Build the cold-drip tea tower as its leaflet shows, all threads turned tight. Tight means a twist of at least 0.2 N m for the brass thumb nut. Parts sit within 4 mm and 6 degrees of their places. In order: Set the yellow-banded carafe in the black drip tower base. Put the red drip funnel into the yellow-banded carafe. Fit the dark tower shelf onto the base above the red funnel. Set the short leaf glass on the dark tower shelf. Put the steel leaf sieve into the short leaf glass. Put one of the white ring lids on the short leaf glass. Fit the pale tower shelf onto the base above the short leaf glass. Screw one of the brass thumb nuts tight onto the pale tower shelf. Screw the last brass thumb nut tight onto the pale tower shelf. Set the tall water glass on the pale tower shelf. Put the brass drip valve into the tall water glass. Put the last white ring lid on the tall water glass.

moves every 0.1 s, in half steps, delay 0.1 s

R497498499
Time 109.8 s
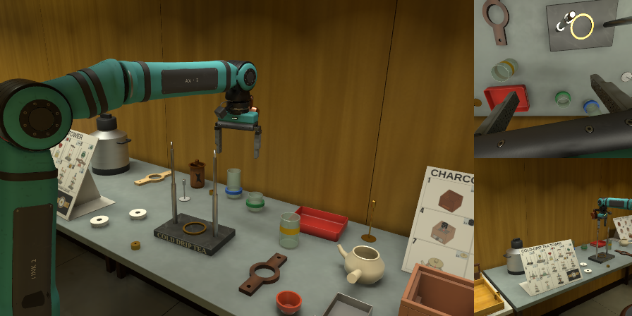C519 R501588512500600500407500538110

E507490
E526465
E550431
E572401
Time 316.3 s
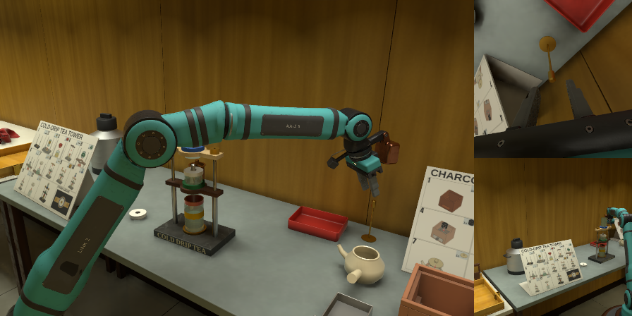C519 R603614504539591512471499596040

hold
R498498499500502500500
hold
hold
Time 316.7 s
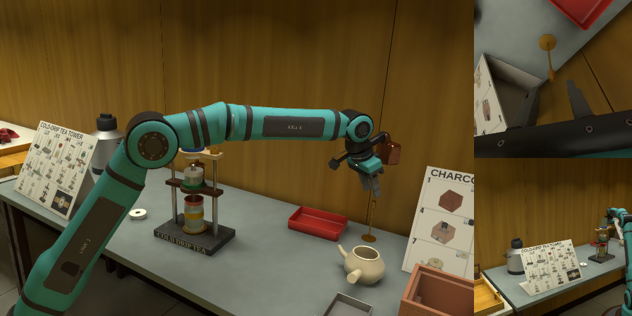C519 R604614504539591512471500596040

hold
R504516499
R510536501
R516550503
R517550505
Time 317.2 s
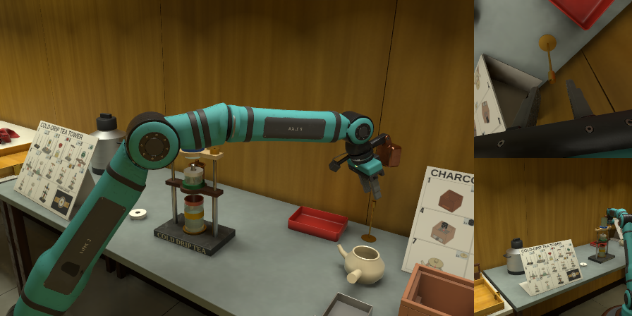C519 R605617504539591512472500596040

R513536504
R510524503
hold
hold
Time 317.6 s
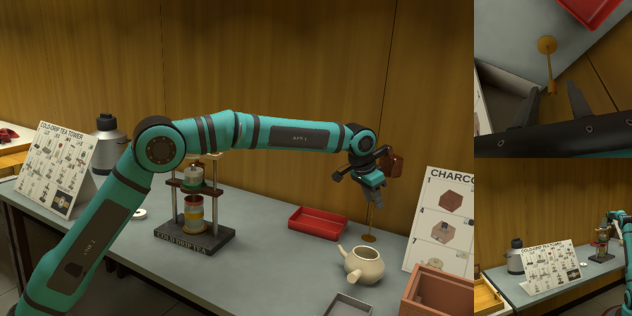C519 R608625505539591512472500596040

hold
R498498499500500500460
hold
hold
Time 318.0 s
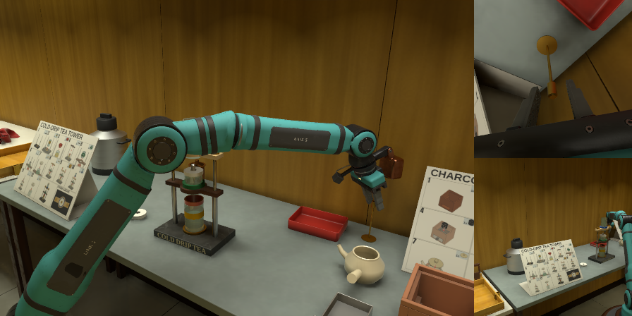C519 R608626505539591512472500596034

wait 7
R496494499
hold
hold
R488462497
R478428496
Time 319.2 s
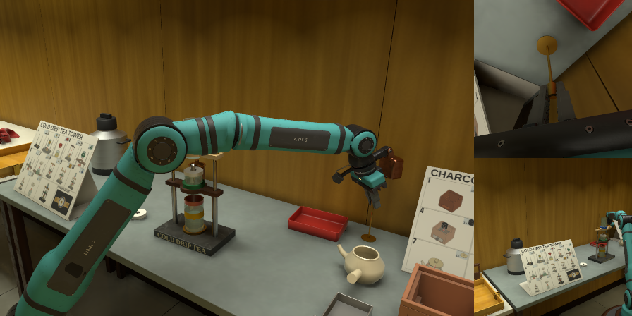C519 R608626505539591512472500596012

R456396493501498498500
R435386495500496500500
R413390497500492500500
R402398499500492500500
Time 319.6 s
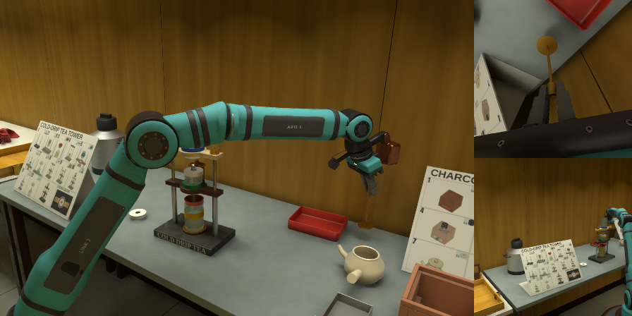C519 R602612505539591512471500596012

R395404500500490500500
R392406500500490500500
R391408502500490500500
R389410502500492500500
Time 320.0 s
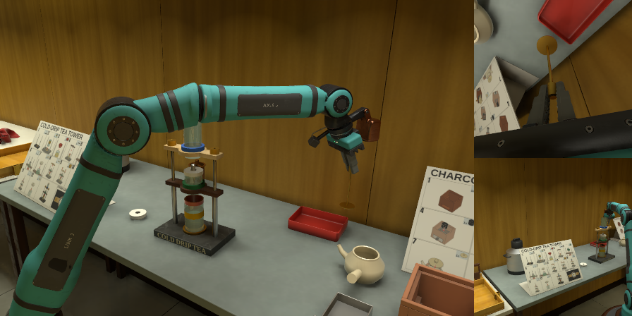C519 R585595505538591514465500594012

R389410500500492500500
R388410501500492500500
R389410502500490500500
R388410502499490502500
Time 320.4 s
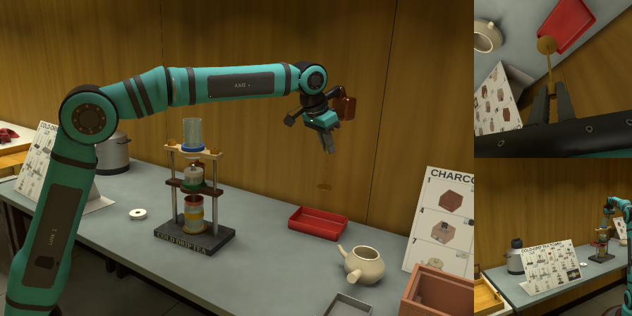C519 R566580505538591516461500592012

R388410501499490502500
R387412501502492501500
R388414502502492501500
R387414502500492500500
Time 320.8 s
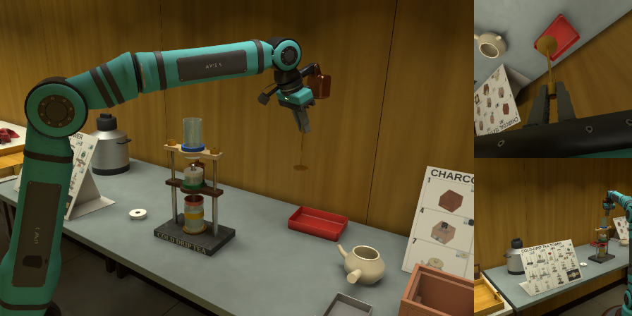C519 R547565506537591518456500590012

R386414503500492500500
R385414500500492500500
R384416501500492500500
R383418501500492500500
